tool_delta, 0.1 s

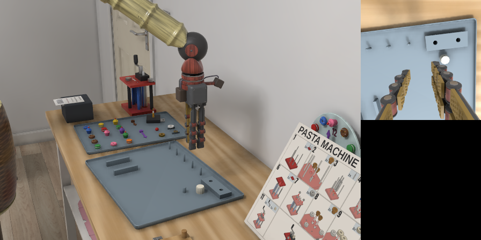R 29 597 1343, 0 100 1, 39 1 -92, 36. Base. Camera 745, 0 37 93, 100 1 0

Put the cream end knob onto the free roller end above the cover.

R496543528499501511500 B500500500
